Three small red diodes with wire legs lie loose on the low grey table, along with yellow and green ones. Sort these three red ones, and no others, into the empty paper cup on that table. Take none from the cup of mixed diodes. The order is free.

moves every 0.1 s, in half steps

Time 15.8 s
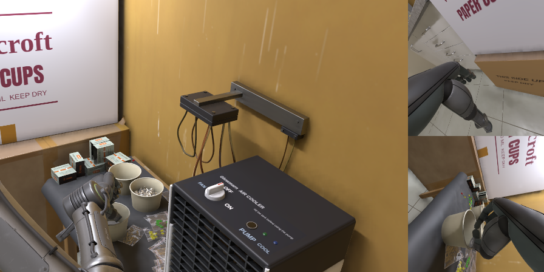C527 R459686490546576546446483582000t521544628i522566630m508553577r488550569l474549563e475642364 L238657523500600500488500401114t518513647i525376648m505375649r485375645l467377622e168633452

Rt500495500m499500507r500498507l500499504
Rm499501505r500499504
Ri500501500m500500503r500500502l500500502
R499498502m500500503r500500502l501500502
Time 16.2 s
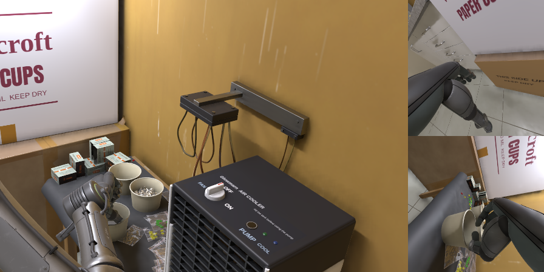C527 R459686490546576546446483582006t521539628i521573630m507553584r488549575l474548567e476642364 L238657523500600500488500401114t518513647i525376648m505375649r485375645l467377622e168633452

R493490506497498503500
R487482514492496508500m500500502r500500502l501500502
R478478525484492511500m500500502r500499502l500500502
R467480536478488516500m500499502
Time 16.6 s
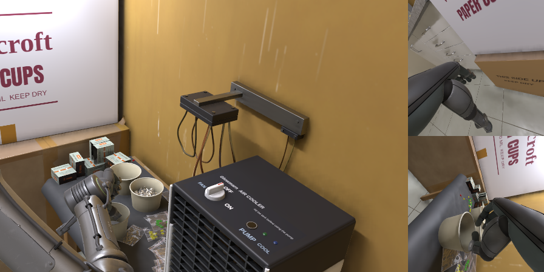C527 R458684491543578544445484582006t521538628i521573630m507553587r488549577l474548569e478641368 L238657523500600500488500401114t518513647i525376648m505375649r485375645l467377622e168633452

R459486545472484520500l500499501
R452490551467482525500l501499501
R448496556467480527500
R447502558464480528500
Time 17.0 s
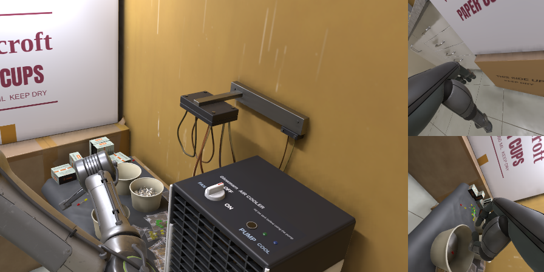C527 R450683499530589534440491579006t521539628i521573630m507552588r488548578l474547571e482644383 L238657523500600500488500401114t518513647i525376648m505375649r485375645l467377622e168633452

R445510557464478528500
R444516559464478528500
R444526559464480528500
R445536557465480526500
